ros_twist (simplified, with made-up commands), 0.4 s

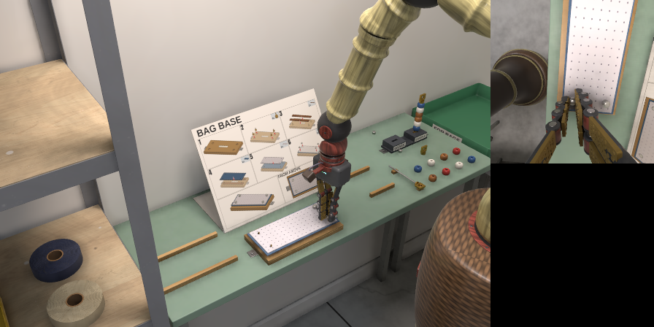R 475 -55 52, 0 0 -100, 95 -30 0, 10. Base. Camera 42 965 975, 47 -68 -57, -84 -54 -4

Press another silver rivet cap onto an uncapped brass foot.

twist: {linear: {x: -0.001, y: 0.000, z: -0.004}, angular: {x: 0.00, y: 0.00, z: 0.00}}
gripper: {position: 0.000}
cmd_vel: {linear: {x: 0.000, y: 0.000}, angular: {z: 0.000}}
